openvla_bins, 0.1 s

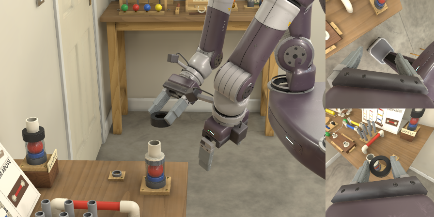R -4 17 1482, -61 75 -27, -66 -28 70, 59. L 130 95 1223, -4 66 75, 71 -51 49, 94. Camera 789, -2 -92 -40

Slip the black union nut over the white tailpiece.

138 132 124 128 127 127 132 128 128 128 128 128 128 255
